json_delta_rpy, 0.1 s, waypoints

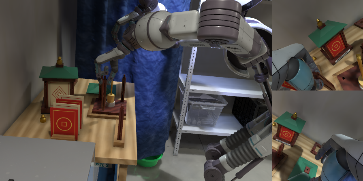R 731 44 1131, 0 0 -100, 95 32 -1, 55, tips 21 20 153, 30 96 155, 6 96 155. L 684 396 1000, 1 0 -100, -94 -35 -1, 3, tips 22 -41 153, 24 -75 155, 9 -56 78. Base. Camera 232 1475 1410, 25 -90 -35, -95 -30 10

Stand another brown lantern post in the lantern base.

{"right": {"position": {"x": 0.1, "y": 0.0, "z": -0.1}, "rotation": {"roll": 0.1, "pitch": 0.0, "yaw": 0.0}, "thumb": {"thumb_x": 0.2, "thumb_y": 0.2, "thumb_z": 0.0}}, "left": {"position": {"x": 41.5, "y": -38.2, "z": -9.9}, "rotation": {"roll": -0.2, "pitch": 0.4, "yaw": -1.7}, "grip": 0.00, "thumb": {"thumb_x": 1.5, "thumb_y": -8.0, "thumb_z": -2.0}, "index": {"index_x": 1.0, "index_y": 7.2, "index_z": -2.3}, "middle": {"middle_x": 0.0, "middle_y": 0.0, "middle_z": -0.1}}, "base": {"forward": 0.4, "left": -0.1, "turn_left": 0.0}}
